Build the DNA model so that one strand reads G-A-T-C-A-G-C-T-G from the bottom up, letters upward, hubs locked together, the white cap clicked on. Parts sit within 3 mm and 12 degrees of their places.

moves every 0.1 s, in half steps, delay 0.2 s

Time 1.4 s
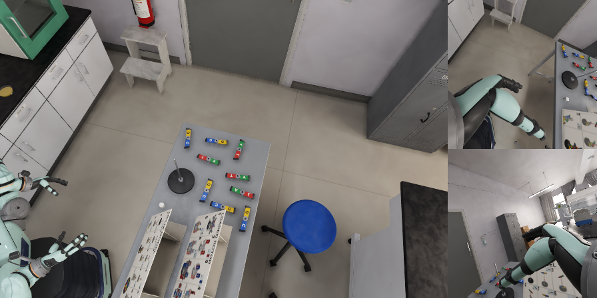C561 R372750303528527592591463483081t513490603i518589604m503590605e351766196 L326788358582547467511431429081t513510603i518411604m503410605e237768398

L495468421405492509500e495508503
L497450426397486511500e495506503
L502432437390482515500e495508503
L506416453385478518500e495508503
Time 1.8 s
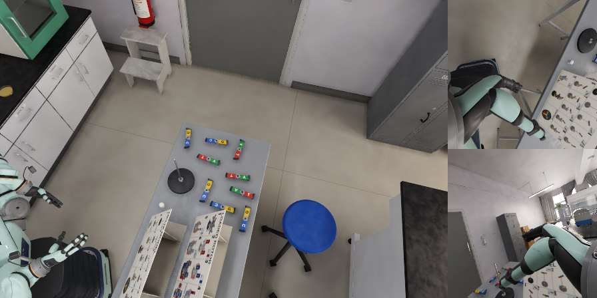C561 R372750303528527592591463483081t513490603i518589604m503590605e351766196 L327783340582520446516402488081t513510603i518411604m503410605e236769399

L514404474380472524500e495508505
L520394497377468527500e495508505
L525396522376466531500e495510505
L529404548374466533500e495512505
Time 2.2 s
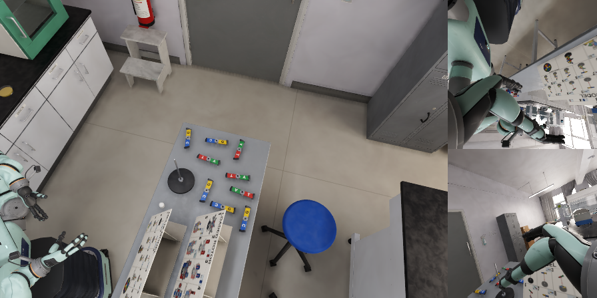C561 R372750303528527592591463483081t513490603i518589604m503590605e351766196 L330763332592490461523433571081t513510603i518411604m503410605e234770398

L534416572373464536500e495510505
L534436590374464540500e495510505
L533458601376466541500e497512505
L528482606379466542500e498512507
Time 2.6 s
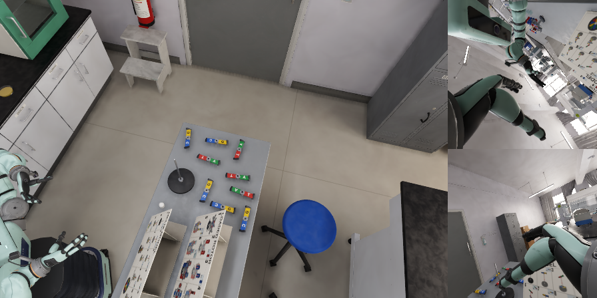C561 R372750303528527592591463483081t513490603i518589604m503590605e351766196 L337744346600498496504525597081t513510603i518411604m503410605e232772398

L522506606383466543500e498512507
L514522598389468542500e498512509
L506540585393472543500e498512509
L499552573400474543500e498510507
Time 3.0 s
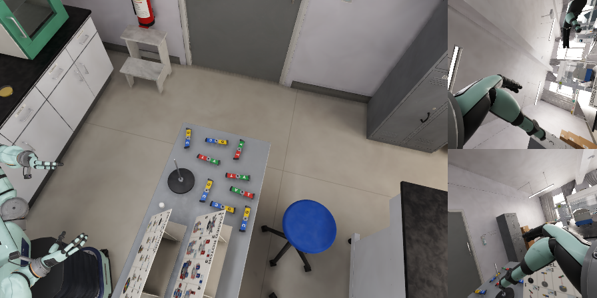C561 R372750303528527592591463483081t513490603i518589604m503590605e351766196 L344744369594534506466586538081t513510603i518411604m503410605e229773398

L493558558407476541500e497508503
L486558541418478540500e496506501
L481556528425480538500e498504501
L479554516433482536500e498504501
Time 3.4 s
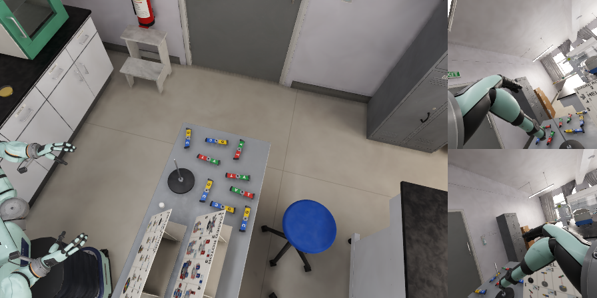C561 R372750303528527592591463483081t513490603i518589604m503590605e351766196 L343757384578561486438572467081t513510603i518411604m503410605e228776398

L479548506442486532500e501504502
L479540499452490529500e501504504
L479530497459492525500e501502504
L482524496466494521500e503502503
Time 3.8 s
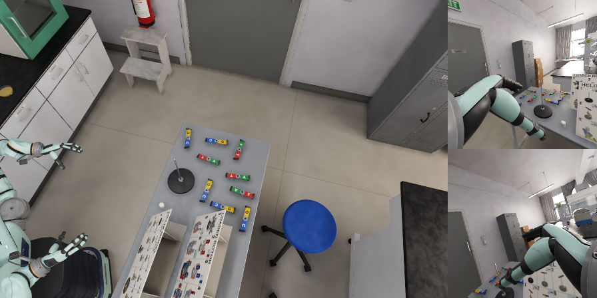C561 R372750303528527592591463483081t513490603i518589604m503590605e351766196 L339769386565566462431529434081t513510603i518411604m503410605e227777398

L486516493475496515500e503502503
L488510495484496510500e503502503
L493504496491498506500e503500503
hold
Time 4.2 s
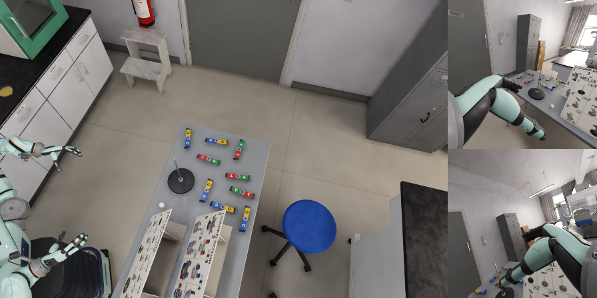C561 R372750303528527592591463483081t513490603i518589604m503590605e351766196 L335775385557564449432503427081t513510603i518411604m503410605e226778398

hold
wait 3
L495494497
L495494495
hold
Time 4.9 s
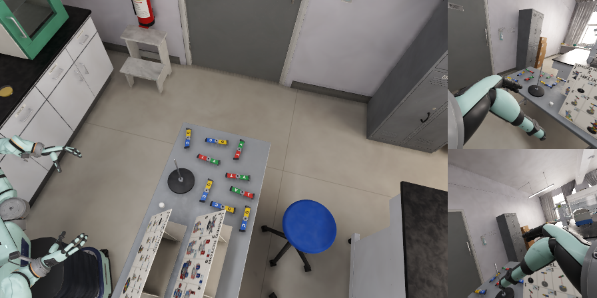C561 R372750303528527592591463483081t513490603i518589604m503590605e351766196 L335775385556564448432500427081t513510603i518411604m503410605e226778398

hold
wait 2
R498500499501498504500
R494504502504494509500
R491508504507490517500
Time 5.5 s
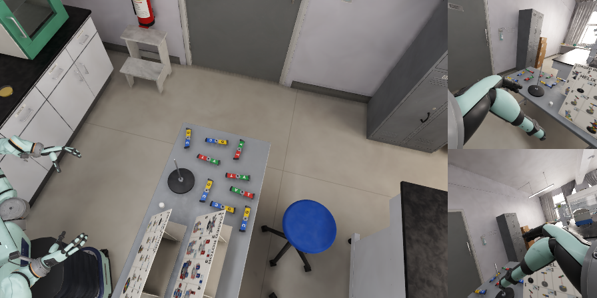C561 R372750303528527592591463483081t513490603i518589604m503590605e351766196 L334775385556564448432500427081t513510603i518411604m503410605e226778398

R487512506509486525500
R483514507513482532500
R477514508517478539500
R473514507519476547500
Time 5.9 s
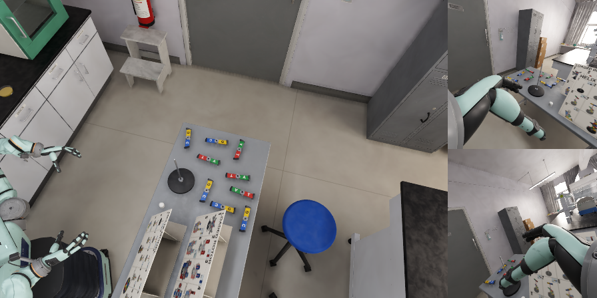C561 R370753304518526595596475488081t513490603i518589604m503590605e352768196 L334775385556564448432500427081t513510603i518411604m503410605e226778398

R466510505523472556500
R461504502527468563500
R458494499531468570500e508532483
R455484493536466580500e506532482
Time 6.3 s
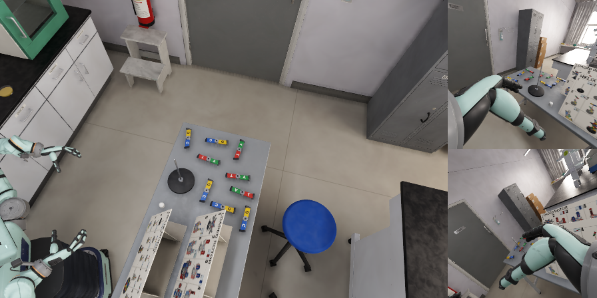C561 R363756306493513599599511505081t513490603i518589604m503590605e354773194 L334775385556564448432500427081t513510603i518411604m503410605e226778398

R454470483538464587500e506536482
R460456473542462594500e507544480
R469444463546462602500e505546478
R483432451547462606500e502546477
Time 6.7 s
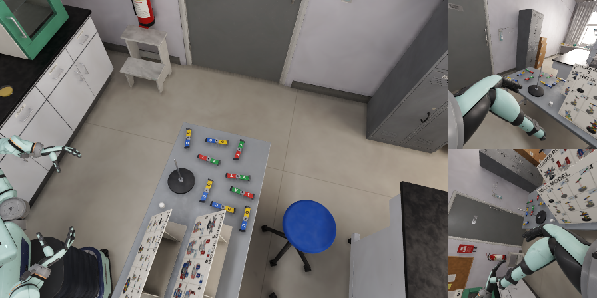C561 R353752305471476593572559537081t513490603i518589604m503590605e355780190 L334775385556564448432500427081t513510603i518411604m503410605e226778398

R496422437548462609500e496540476
R513418426551460615500e495544474
R531420415554460618500 L498496499
R552430408555460620500
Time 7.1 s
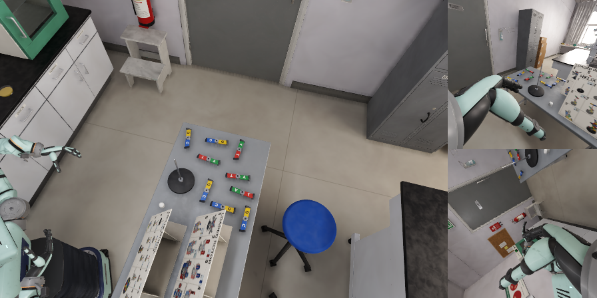C561 R350736294489429569500570572081t513490603i518589604m503590605e355788185 L335775385556564448432500427081t513510603i518411604m503410605e226778398

R567442403557460619500
R581460400558460619500e485536473
R587478398560462618500e483534474
R590500404560464617500e481528474
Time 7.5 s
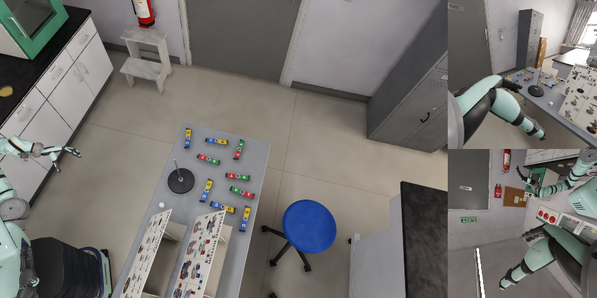C561 R363721274546422542438505578081t513490603i518589604m503590605e351796178 L335775385556564448432500427081t513510603i518411604m503410605e226778398

R586520411561468612500e477524475
R578538419560472608500e478522479
R566554431557474605500e474516480
R553566442554478604500e472510481
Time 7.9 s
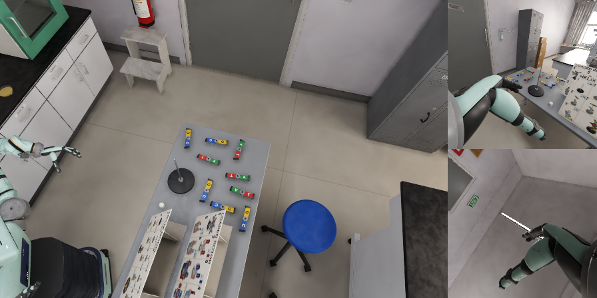C561 R384722253588467536454423543081t513490603i518589604m503590605e345802172 L335775384556564448432500427081t513510603i518411604m503410605e226778398

R538574455551484598500e475506482
R522578465545488593500e473500482
R507578473540490587500e471492485
R493576481534492582500e471494483
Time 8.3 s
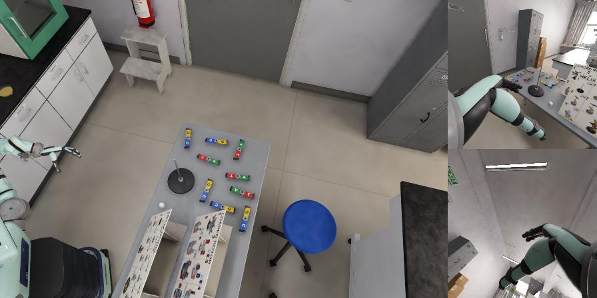C561 R396738240585520550522402502081t513490603i518589604m503590605e340805168 L335775384556564448432500427081t513510603i518411604m503410605e226778398

R482570486528494575500e471490485
R475562490522498569500e476488488
R467554494518498561500e477486490
R464548497515498556500
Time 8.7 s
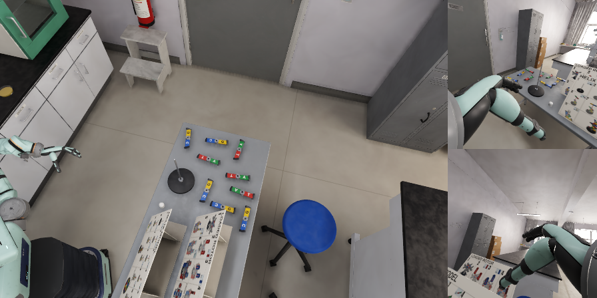C561 R395757236558549565574436482081t513490603i518589604m503590605e334805164 L335775384556564448432500427081t513510603i518411604m503410605e226778398

R465542499509498549500
R467534499507498542500
R468526498505500534500e487486497
R473518499503500528500e487484497
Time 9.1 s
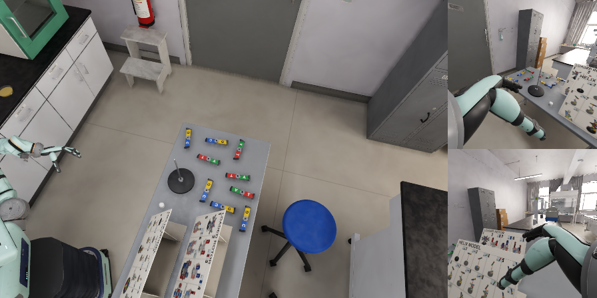C561 R387769236534560572594475477081t513490603i518589604m503590605e330803163 L334775384556564448432500427081t513510603i518411604m503410605e226778398

R477512500501498520500
R484508500500498515500
R489504499500500508500
hold
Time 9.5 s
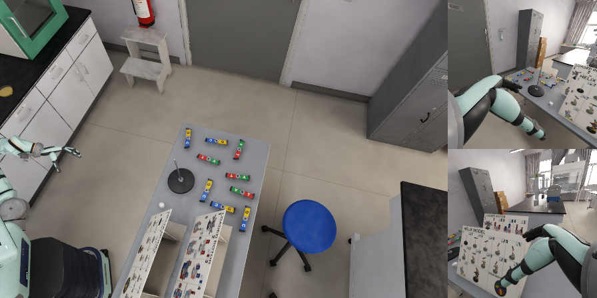C561 R381774236520564575597496477081t513490603i518589604m503590605e328802162 L334775384556564448432500427081t513510603i518411604m503410605e226778398

hold
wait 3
R496494499
hold
hold
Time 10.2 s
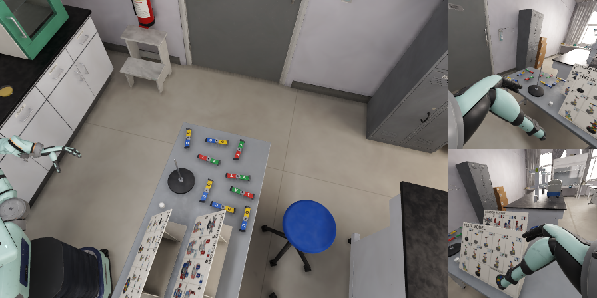C561 R380775236517564575597500477081t513490603i518589604m503590605e328802162 L335775384556564448432500427081t513510603i518411604m503410605e226778398

hold
hold
Li501500500
Lm501500500
Li502500500m502500500
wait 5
R496492499 L496494499e499492498
R494482500e491480498 L493482498e494474491
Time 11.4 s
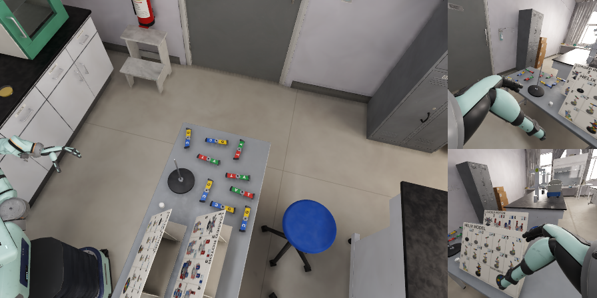C561 R380775236517564575597500477081t513490603i518589604m503590605e328801162 L335775384556564448432500427081t513510603i520411604m505410605e226778398

R491468498e482464494 L491466498e491454488
R491456496e478450494 L491456498501500498500e489442490
R493448498499500498500e478440494 L493448498e493438496
R496444499e478436495 L496444499e498438501
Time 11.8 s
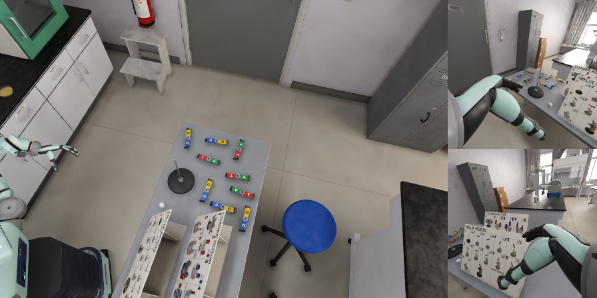C561 R379770236517564575597500477081t513490603i518589604m503590605e326797161 L334770384556564448432500427081t513510603i520411604m505410605e224773396

R498452501e478440495 L499452502e499442502
R500458500e478444494 L501460502e499446502
R499458498e478446495 L498460501e497448503
R498458499e480446495 L498458499e499450504
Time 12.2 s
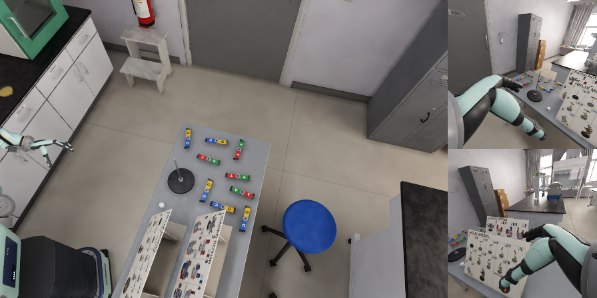C561 R378759235518564575597499478081t513490603i518589604m503590605e321783160 L333759384557564448432501427081t513510603i520411604m505410605e223759396

R498458501e480444495 L498458501e499450504
R500456500e481442497 L498456501e502452506
R500458500e481442497 L500458500e502454506
R500460500e481442497 L500460500e503456505
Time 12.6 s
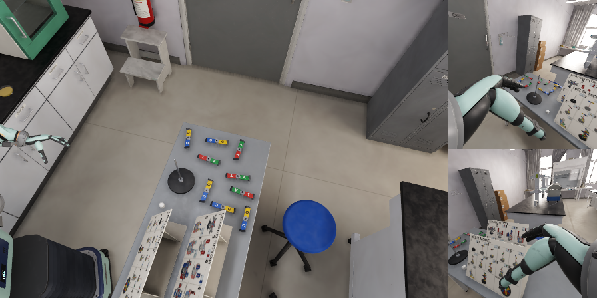C561 R379750235518564575597499478081t513490603i518589604m503590605e317771159 L333750384557564448432501427081t513510603i520411604m505410605e222748396

R500462500e481446497 L500462500e502458506
R500462500e483446498 L500462500e504460507
R500462500e483442498 L500462500500500500500e504460507
R500464500501500502500e483444498 L501466502e503458505
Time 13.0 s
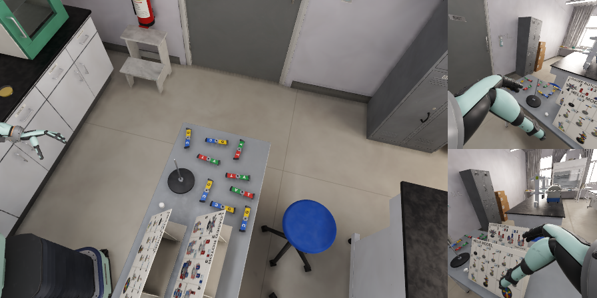C561 R379741236518564575597499478081t513490603i518589604m503590605e313758159 L334741384557564448432501427081t513510603i520411604m505410605e222738397

R500476500e487454497 L501476502501500502500e501462504
R500488500 Le502478501
R500496500 L500496500
R500498500
